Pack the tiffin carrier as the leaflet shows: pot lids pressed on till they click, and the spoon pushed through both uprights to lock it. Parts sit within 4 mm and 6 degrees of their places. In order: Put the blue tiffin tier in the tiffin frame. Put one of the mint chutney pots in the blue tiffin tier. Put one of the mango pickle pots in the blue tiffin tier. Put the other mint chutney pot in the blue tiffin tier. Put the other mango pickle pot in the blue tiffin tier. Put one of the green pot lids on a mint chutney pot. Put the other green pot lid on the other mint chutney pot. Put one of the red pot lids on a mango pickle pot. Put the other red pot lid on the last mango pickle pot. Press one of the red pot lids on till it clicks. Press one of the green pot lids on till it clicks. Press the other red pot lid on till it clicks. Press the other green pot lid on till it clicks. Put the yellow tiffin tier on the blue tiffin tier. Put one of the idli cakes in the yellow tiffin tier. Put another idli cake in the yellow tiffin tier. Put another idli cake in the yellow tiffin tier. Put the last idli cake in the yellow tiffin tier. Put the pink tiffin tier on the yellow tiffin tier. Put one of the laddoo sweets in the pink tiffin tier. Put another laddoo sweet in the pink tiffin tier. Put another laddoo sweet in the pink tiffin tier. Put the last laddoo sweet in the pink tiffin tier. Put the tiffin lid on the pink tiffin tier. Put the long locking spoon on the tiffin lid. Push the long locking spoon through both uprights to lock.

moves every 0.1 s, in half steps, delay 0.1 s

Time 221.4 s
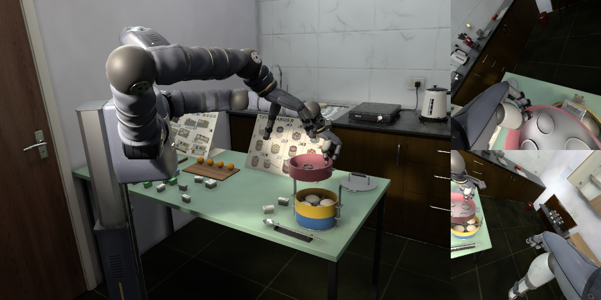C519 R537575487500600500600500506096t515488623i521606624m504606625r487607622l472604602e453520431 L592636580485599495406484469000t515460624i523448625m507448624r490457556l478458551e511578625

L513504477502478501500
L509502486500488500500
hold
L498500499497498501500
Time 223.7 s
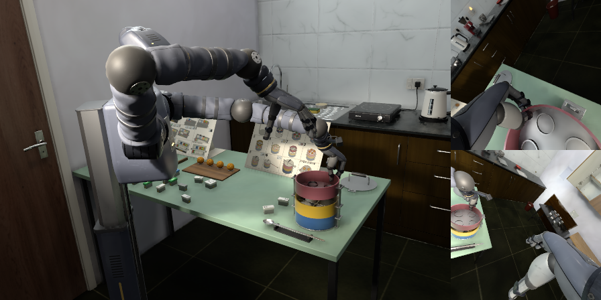C519 R537575487500600500600500506096t515488623i521606624m504606625r487607622l472604602e453520431 L595651575483598492411481459000t515460624i523448625m507448624r490457556l478458551e512587612

L498498499
hold
hold
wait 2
L499512502
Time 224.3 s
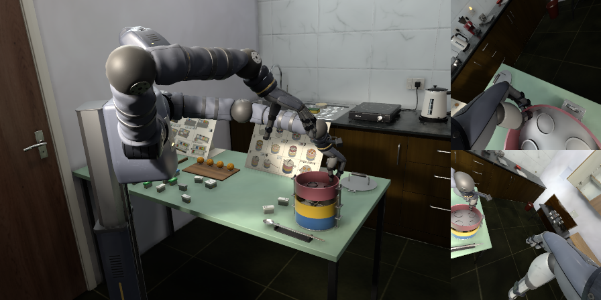C519 R537575487500600500600500506096t515488623i521606624m504606625r487607622l472604602e453520431 L595652575483598492411481459000t515460624i523448625m507448624r490457556l478458551e512587612

L496524503e500506496
L497524501501500503500
L499514502
L497512501
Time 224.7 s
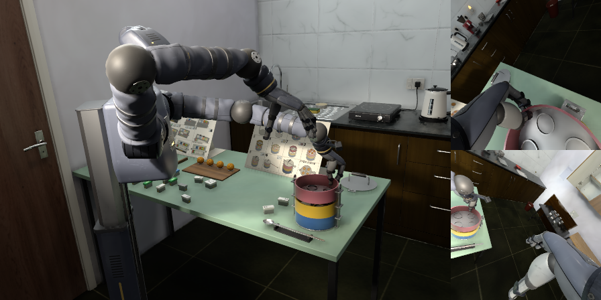C519 R537575487500600500600500506096t515488623i521606624m504606625r487607622l472604602e453520431 L594656575483598492411481459000t515460624i523448625m507448624r490457556l478458551e512589610

L497510501
hold
L500500500
hold
